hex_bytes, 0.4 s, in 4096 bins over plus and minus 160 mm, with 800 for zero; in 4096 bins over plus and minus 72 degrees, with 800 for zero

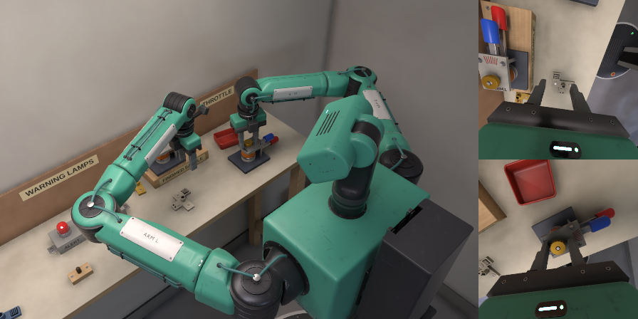R 10 957 1084, 0 100 0, 92 0 40, 39. L -179 908 947, 1 100 1, 64 0 -77, 50. Base. Camera 1041, -1 69 72, 100 2 0

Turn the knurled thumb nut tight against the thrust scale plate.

8018017FC80480A28AFFF8008008008008008008B7800800800
